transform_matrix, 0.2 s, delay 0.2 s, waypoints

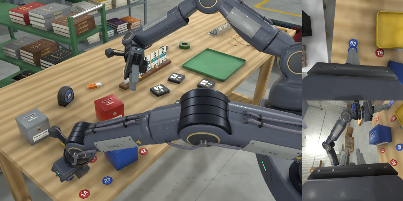R 572 -129 207, -12 98 -18, 28 -14 -95, 22. L 744 92 17, 38 -26 -89, -57 -82 0, 0. Camera 454 663 700, 7 -82 -57, -100 -8 0
right matrix: 0.952 0.282 -0.121 0.572 0.167 -0.144 0.975 -0.129 0.257 -0.949 -0.184 0.207; gripper: 0.022
left matrix: 0.727 -0.572 0.380 0.744 -0.509 -0.820 -0.261 0.092 0.461 -0.003 -0.887 0.017; gripper: 0.000

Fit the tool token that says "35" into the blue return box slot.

right matrix: 0.952 0.281 -0.121 0.572 0.167 -0.145 0.975 -0.130 0.257 -0.949 -0.185 0.207
left matrix: 0.796 -0.490 0.354 0.747 -0.448 -0.872 -0.199 0.092 0.406 0.000 -0.914 0.030; gripper: 0.040
